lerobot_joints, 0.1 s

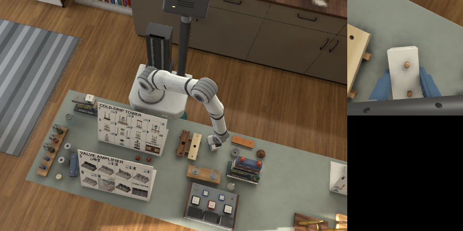R joints -68 50 109 11 27 30, 223 447 804, -12 -6 -99, -47 88 0, 43. Torso joints 561. Base. Camera 824 285 2474, -39 -7 -92, -24 97 3
{"j1.pos": -67.6, "j2.pos": 50.2, "j3.pos": 109.0, "j4.pos": 11.2, "j5.pos": 27.3, "j6.pos": 29.5, "grip.pos": 39, "t1.pos": 561.4, "forward.pos": 0.0, "left.pos": 0.0, "turn_left.pos": 0.0}

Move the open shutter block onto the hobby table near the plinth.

{"j1.pos": -67.1, "j2.pos": 43.9, "j3.pos": 110.9, "j4.pos": 9.4, "j5.pos": 31.8, "j6.pos": 29.7, "grip.pos": 31, "t1.pos": 561.6, "forward.pos": -0.1, "left.pos": 0.0, "turn_left.pos": 0.0}
